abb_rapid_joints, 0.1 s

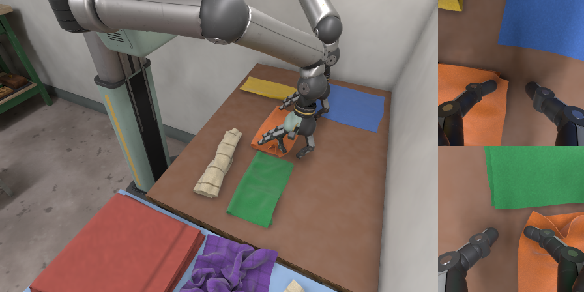R joints 94 -3 -126 62 -65 18 -23, 595 -42 824, -2 -11 -99, -100 0 2, 30, tips 0 -25 145, 23 103 129, 0 23 146, -23 103 129. L joints 96 21 -125 77 -60 13 -32, 599 176 827, -2 1 -100, 100 0 -2, 34, tips 0 27 145, 23 -103 129, 0 -25 146, -23 -102 130. Torso joints 739. Base. Camera 659 -670 1429, -33 63 -70, 89 45 -2
T_ROB_R: MoveAbsJ [93.8,-2.5,-126.0,62.5,-65.2,17.8,-22.8], vmax, fine, tool0;
T_ROB_R: g_MoveTo 30.4;
T_ROB_R: Set_thumb [0.0,-24.7,144.9];
T_ROB_R: Set_index [23.0,102.7,129.0];
T_ROB_R: Set_middle [0.0,23.4,146.4];
T_ROB_R: Set_ring [-23.0,102.6,129.3];
T_ROB_L: MoveAbsJ [96.2,20.6,-125.0,77.0,-59.9,13.0,-32.1], vmax, fine, tool0;
T_ROB_L: g_MoveTo 33.5;
T_ROB_L: Set_thumb [0.0,26.6,144.8];
T_ROB_L: Set_index [23.0,-102.7,128.7];
T_ROB_L: Set_middle [0.0,-24.6,146.1];
T_ROB_L: Set_ring [-23.0,-101.6,129.8];
Set_torso [739.0];
Set_base [0.0,0.0,0.0];

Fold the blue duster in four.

T_ROB_R: MoveAbsJ [93.3,-4.4,-127.2,57.5,-65.3,20.0,-25.3], vmax, fine, tool0;
T_ROB_R: g_MoveTo 30.7;
T_ROB_R: Set_thumb [0.0,-24.9,144.9];
T_ROB_R: Set_index [23.0,102.2,129.5];
T_ROB_R: Set_middle [0.0,23.6,146.4];
T_ROB_R: Set_ring [-23.0,102.6,129.5];
T_ROB_L: MoveAbsJ [95.6,18.5,-125.5,72.0,-59.9,15.1,-34.3], vmax, fine, tool0;
T_ROB_L: g_MoveTo 34.4;
T_ROB_L: Set_thumb [0.0,26.6,145.0];
T_ROB_L: Set_index [23.0,-102.8,128.8];
T_ROB_L: Set_middle [0.0,-25.6,146.3];
T_ROB_L: Set_ring [-23.0,-102.2,128.7];
Set_torso [737.8];
Set_base [-0.1,-0.1,0.0];
